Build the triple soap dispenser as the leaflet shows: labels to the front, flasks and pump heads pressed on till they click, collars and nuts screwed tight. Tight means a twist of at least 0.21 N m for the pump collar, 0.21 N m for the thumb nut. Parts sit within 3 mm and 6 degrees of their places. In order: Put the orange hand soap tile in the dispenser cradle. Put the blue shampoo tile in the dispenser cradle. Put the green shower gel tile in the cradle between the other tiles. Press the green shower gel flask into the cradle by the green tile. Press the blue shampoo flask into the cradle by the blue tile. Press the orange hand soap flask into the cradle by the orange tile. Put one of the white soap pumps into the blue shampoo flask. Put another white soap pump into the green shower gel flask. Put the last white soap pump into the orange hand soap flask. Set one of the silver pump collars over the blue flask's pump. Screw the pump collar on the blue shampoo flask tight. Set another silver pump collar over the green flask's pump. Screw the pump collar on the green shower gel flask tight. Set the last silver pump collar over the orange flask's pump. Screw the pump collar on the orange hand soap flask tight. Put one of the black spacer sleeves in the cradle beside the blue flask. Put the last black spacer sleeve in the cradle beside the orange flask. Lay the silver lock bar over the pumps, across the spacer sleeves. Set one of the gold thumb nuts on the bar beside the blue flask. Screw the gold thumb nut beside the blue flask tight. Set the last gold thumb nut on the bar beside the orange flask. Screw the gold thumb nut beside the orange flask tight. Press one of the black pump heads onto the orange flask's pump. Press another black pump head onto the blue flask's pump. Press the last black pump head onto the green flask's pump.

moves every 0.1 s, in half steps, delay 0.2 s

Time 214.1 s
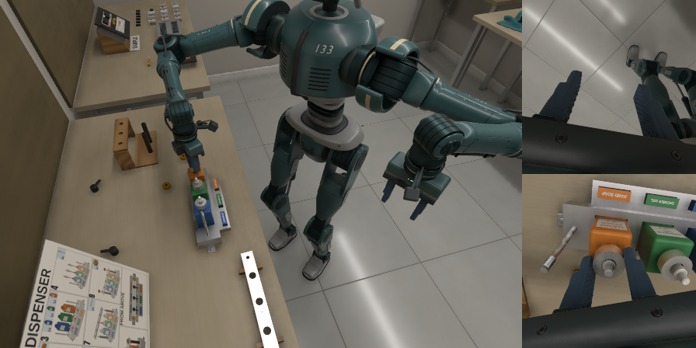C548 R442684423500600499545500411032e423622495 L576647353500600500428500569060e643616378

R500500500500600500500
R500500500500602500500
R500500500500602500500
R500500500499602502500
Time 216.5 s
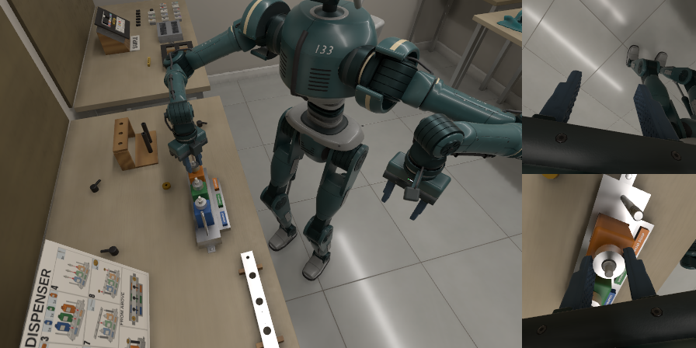C548 R442685423500600499575500566032e427636496 L576647353500600500428499569060e643616378

hold
hold
hold
R501500498500498500508
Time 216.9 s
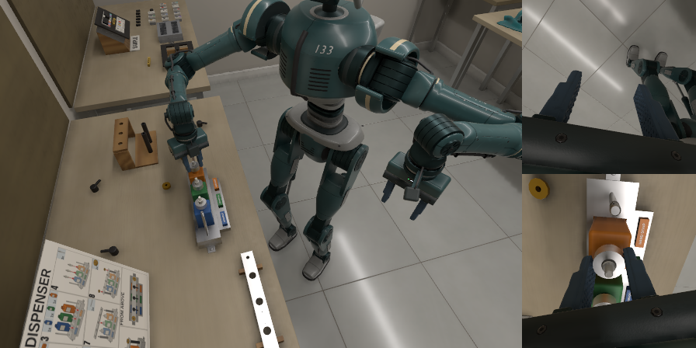C548 R442685423500600499584501554032e428637496 L576647353500600500428500569060e643616378

hold
hold
R500500500
R500500500500486500500
R499500502500460500500
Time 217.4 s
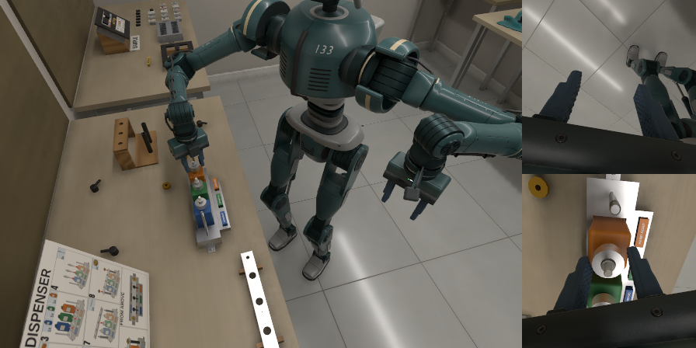C548 R442685423500600499583501555040e428637496 L576647353500600500428500569060e643616378

R499500502500432500500
R500500500500408500500e494482499
R500500500500394500500
R498498499500390500500
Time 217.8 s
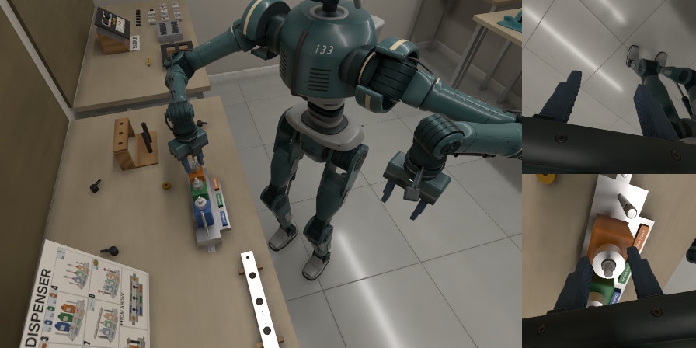C548 R442685423500600499558501581040e427635496 L576647353500600500428500569060e643616378

R500500500500390500500
R500500500500390500500
R500500500500390500500e494480499
R500500500502390501500
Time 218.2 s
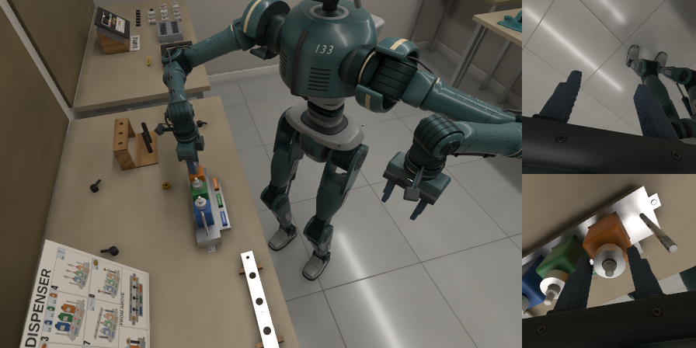C548 R442685423500600499482501598040e426632496 L576647353500600500428500569060e643616378

R500500500500390500500
R500500500501388498500
R499500502500390500500
R500498500500390500500
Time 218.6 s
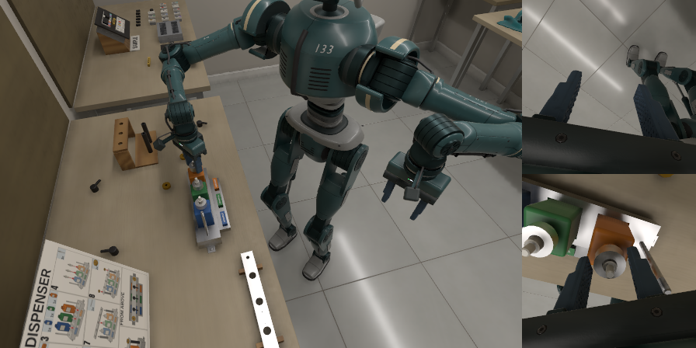C548 R442685423500600499416501554040e425629496 L576647353500600500428500569060e643616378

R500498500500390500500e495482497
R500500500500390500500
R500500500500390500500
R500500500500390500500
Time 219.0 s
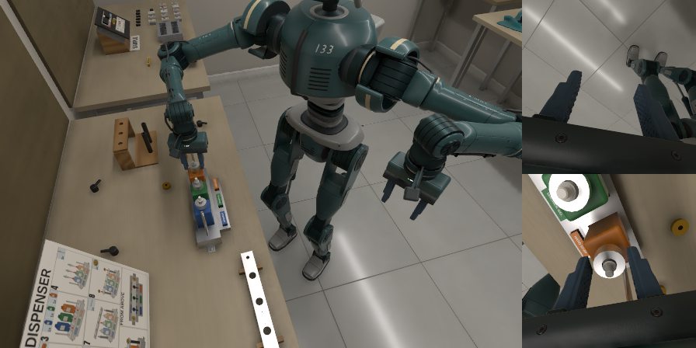C548 R442685423500600499403500476040e424626495 L576647353500600500428500569060e643616378

R500500500500390500500
R500500500500390500500
R500500500500390500500e497484498
R499500502500390500500
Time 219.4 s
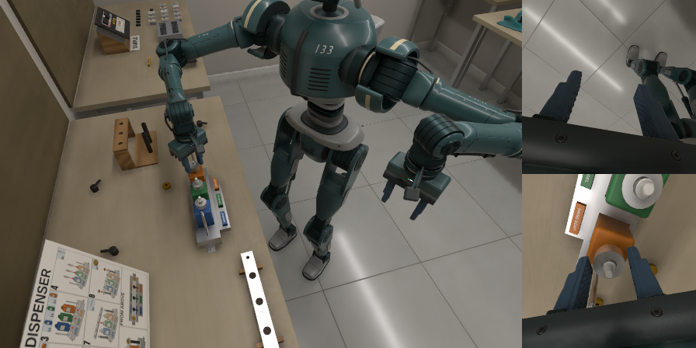C548 R442685423500600499452499413040e423624495 L576647353500600500428500569060e643616378

R498498499500390500500
R500500500500390500500
R500500500500402500500
R500500500500424500500
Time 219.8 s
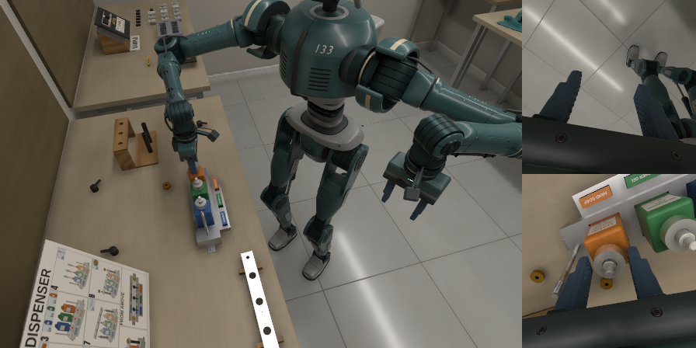C548 R442685423501600499531499405040e423622495 L576647353500600500428500569060e643616378

R500500500500452500500
R500500500500480500500
hold
hold
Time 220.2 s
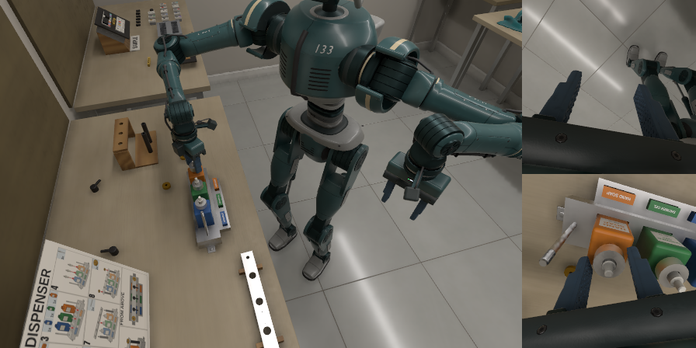C548 R442685423500600499572499430040e423621495 L576647353500600500428500569060e643616378

R500500500500500500490
hold
hold
hold
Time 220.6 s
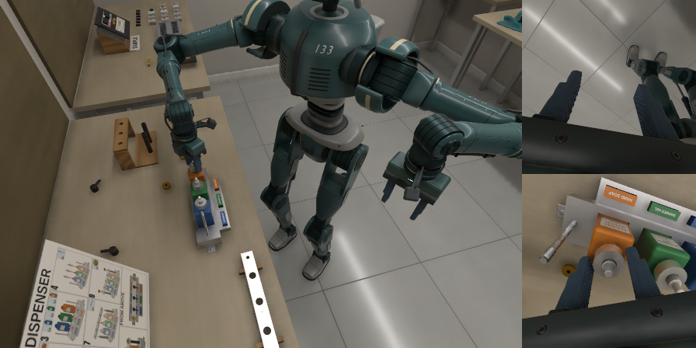C548 R442685423500600499572499431032e423621495 L576647353500600500428500569060e643616378

R500500500500514500500
R500500500500538500500e499496502
R500500500500564500500
R500500500500586500500
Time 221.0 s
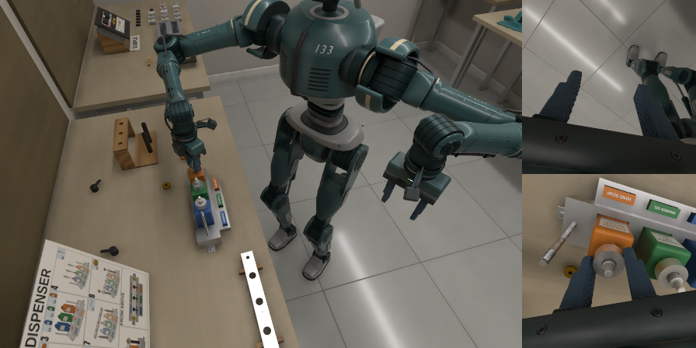C548 R442685423500600499563499422032e423621494 L576647353500600500428500569060e643616378

R500500500499596502500
R500500500499600502500
R500500500500602500500
R500500500500602500500e501506503
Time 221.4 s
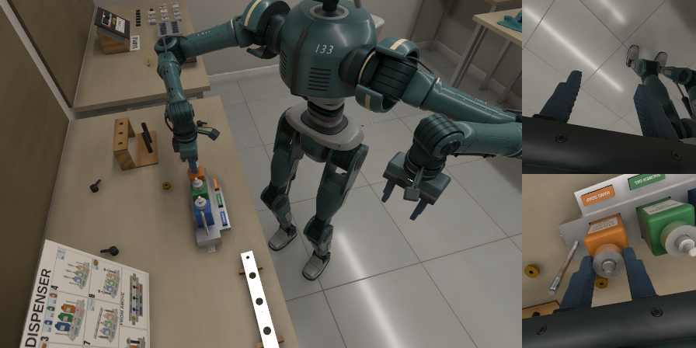C548 R442685423500600499500499400032e423623495 L576647353500600500428500569060e643616378

R500500500500602500500
R500500500500602500500
R500500500500602500500
R500500500499602502500e502506501
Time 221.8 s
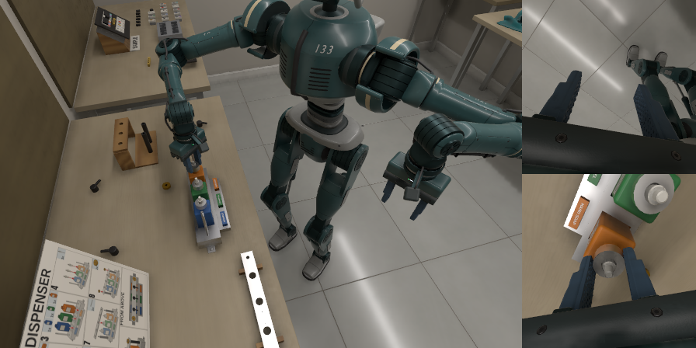C548 R442685423500600500431500427032e424625495 L576647353500600500428500569060e643616378

R500500500499602502500
R500500500500602500500
R500502500500602500500
R500502500499602502500
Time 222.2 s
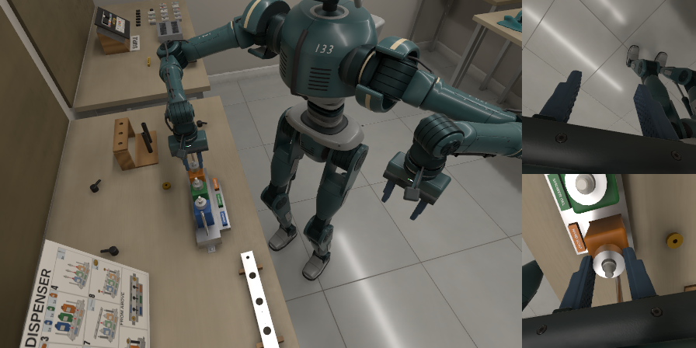C548 R442685423500600500400500494032e424627495 L576647353500600500428500569060e643616378

R500502500499602502500e502508501
R500502500500602500500
R500502500500600500500
R500502500500600500500
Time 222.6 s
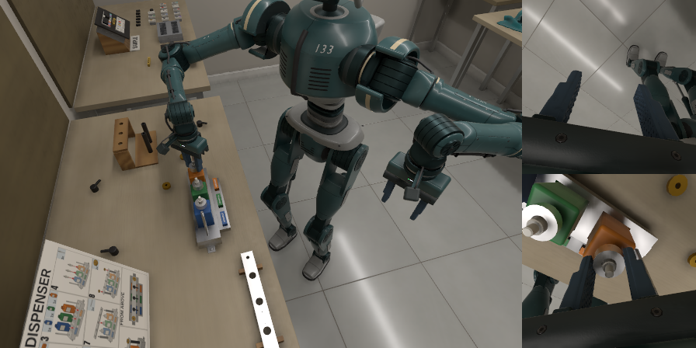C548 R442685423500600500423500564032e425630495 L576647353500600500428500569060e643616378

R500502500500602500500
R500502500500602500500e503510502
R500502500499602502500
R500502500499602502500
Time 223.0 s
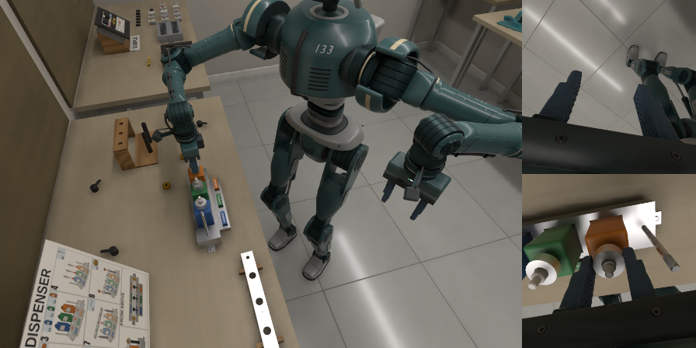C548 R442685423500600500487500599032e426633496 L576647353500600500428500569060e643616378

R501502498500602500500
R501502498500602500500
R500502500498590499500e503510502
R500502500498570499500
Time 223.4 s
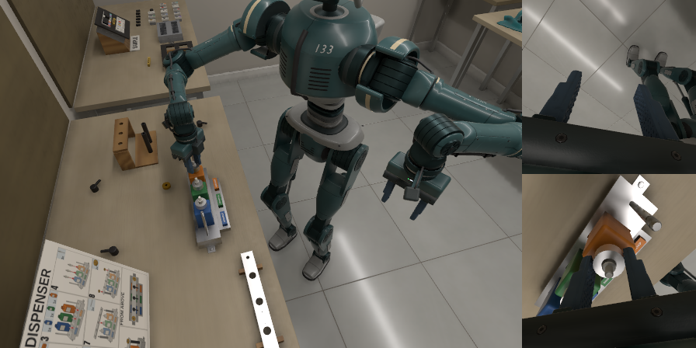C548 R442685423500600500559500581032e427636495 L576647353500600500428500569060e643616378

R500502500500546500500
hold
R501500498500504500500
hold
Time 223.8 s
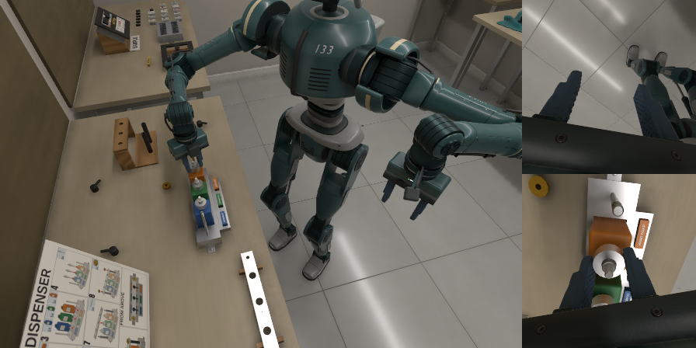C548 R442685423500600500583500555032e428637496 L576647353500600500428500569060e643616378

hold
R500500500500500500508
hold
hold
hold
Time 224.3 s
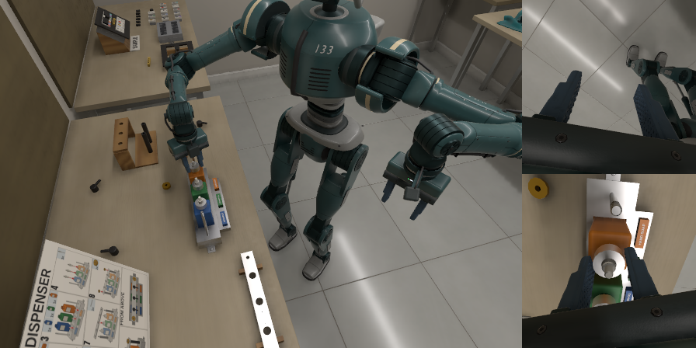C548 R442685423500600500584500555040e428637496 L576647353500600500428500569060e643616378

R500500500500486500500
R500500500500460500500
R500500500500430500500
R500500500500406500500
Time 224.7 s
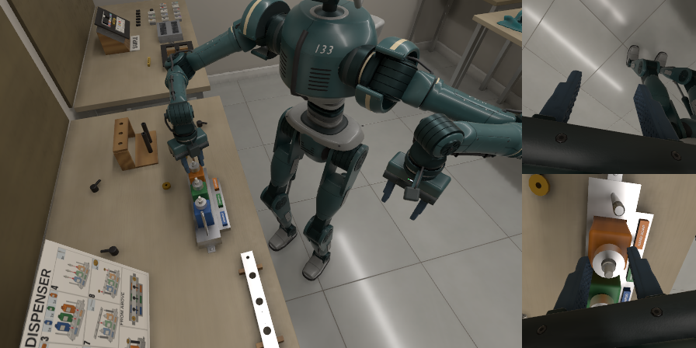C548 R442685423500600500576500565040e427637496 L576647353500600500428500569060e643616378

R500500500500394500500e493480501
R500500500500390500500
R500500500500390500500
R500500500500390500500
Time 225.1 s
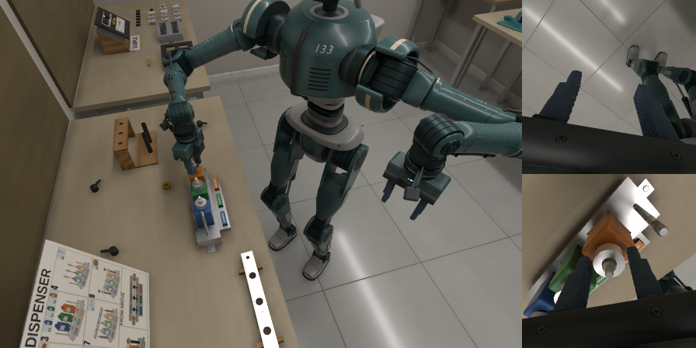C548 R442685423500600499511501599040e426633496 L576647353500600500428500569060e643616378

R500500500500390500500
R500500500501390498500e494482499
R500498500501390498500
R499500502500390500500
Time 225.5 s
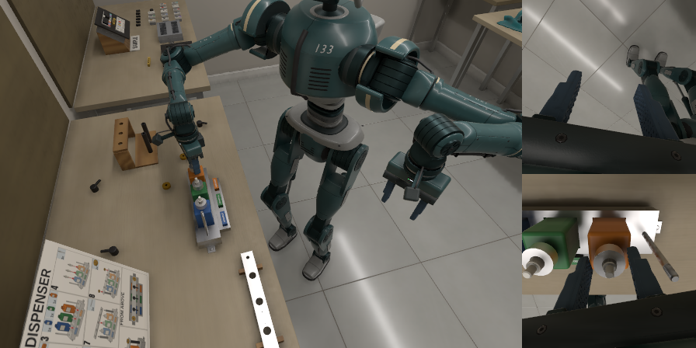C548 R442685423500600499435501576040e425630495 L576647353500600500428500569060e643616378

R500500500500388500500
R498500499500390500500
R500500500500390500500e495482497
R500500500500392500500
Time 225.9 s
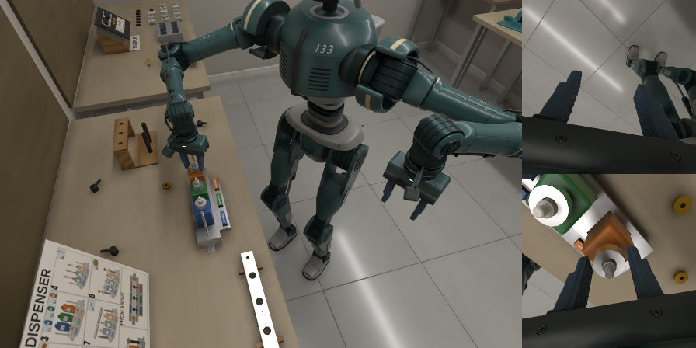C548 R442685422500600499400500505040e424628495 L576647353500600500428500569060e643616378

R500498500500390500500
R499500502500388500500
R500500500500390500500
R500500500500390500500
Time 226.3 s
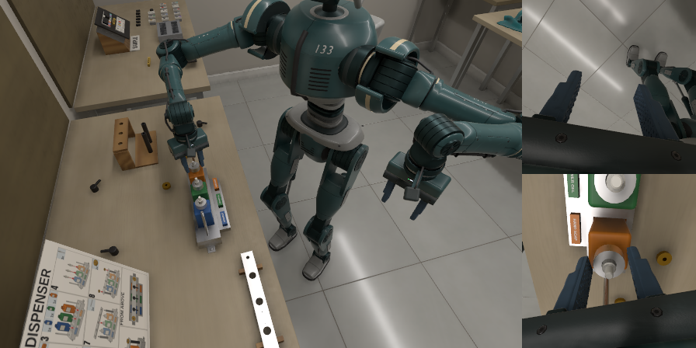C548 R442685423500600499428499431040e424625495 L576647353500600500428500569060e643616378

R500500500500390500500e497484496
R500500500500390500500
R498498499500390500500
R500500500500390500500
